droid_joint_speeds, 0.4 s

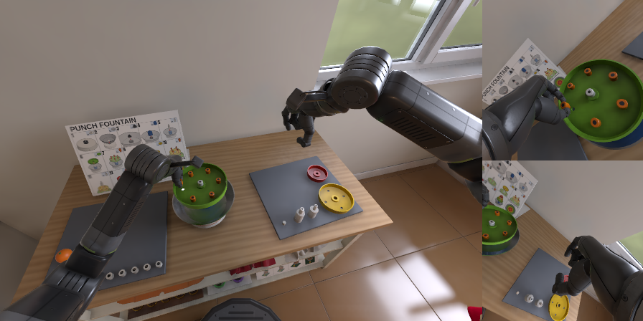R joints 80 45 -62 114 65 -85 43, 476 -140 1131, 0 1 -100, 94 34 0, 25, tips 16 19 106, 16 75 108, 6 44 75, -10 41 66, -21 39 59. L joints 26 25 -23 116 14 -97 36, 471 201 949, 0 0 -100, -99 -12 0, 4, tips 15 -34 124, 15 -61 125, 7 -45 63, -10 -42 56, -22 -42 51. Torso joints 366. Base. Head 0 46. Camera 76 -1 1459, 69 0 -72, 0 -100 0

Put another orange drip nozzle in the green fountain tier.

[0.00, 0.00, 0.00, -0.01, 0.00, 0.00, -0.01, 0.74, 0.000, 0.000, 0.000, 0.000, 0.000, 0.000, 0.000, 0.000, 0.000, 0.000, 0.000, 0.000, 0.000, 0.000, 0.000, -0.01, 0.00, 0.00, -0.02, -0.01, 0.03, 0.00, 1.00, 0.000, 0.000, 0.000, 0.000, 0.000, 0.000, 0.000, 0.000, 0.000, 0.000, 0.000, 0.000, 0.000, 0.000, 0.000, 0.000, 0.000, 0.000, 0.000, 0.00, 0.00]
